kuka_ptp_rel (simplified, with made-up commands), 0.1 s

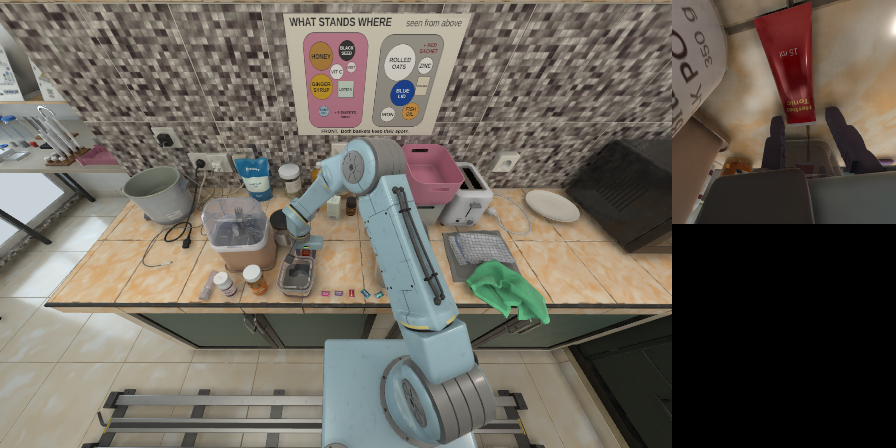R joints -18 51 25 102 -30 41 40, 468 313 876, -13 8 -99, -1 -100 -8, 42. Torso joints 573. Base. Head 0 49. Camera 18 185 1558, 66 0 -75, 0 -100 0

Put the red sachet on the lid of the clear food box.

PTP_REL {A1 -0.16, A2 0.48, A3 -0.19, A4 -0.26, A5 -0.03, A6 -0.24, A7 0.07}
